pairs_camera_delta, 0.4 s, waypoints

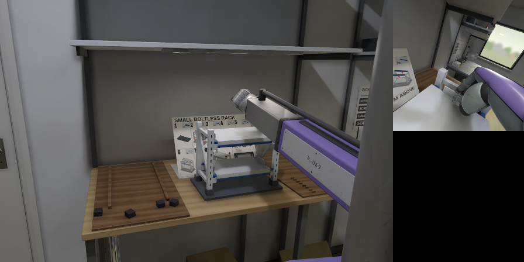R 286 -12 1216, 9 76 64, 88 -36 31, 0, tips 17 45 120, 21 58 122, 5 54 123, -13 52 119, -28 53 107. Base. Camera 544, 1 -97 -25

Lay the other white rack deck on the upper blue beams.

position x=+0 y=+3 z=+2 rotation rx=-0.6 ry=+0.0 rz=+0.4 grip=+1 thumb thumb_x=-1 thumb_y=+0 thumb_z=+0 index index_x=+0 index_y=+0 index_z=+0 middle middle_x=-1 middle_y=+1 middle_z=+0 ring ring_x=+1 ring_y=+0 ring_z=+0 little little_x=+0 little_y=+0 little_z=+0 | base forward=+0 left=+0 turn_left=+0.0
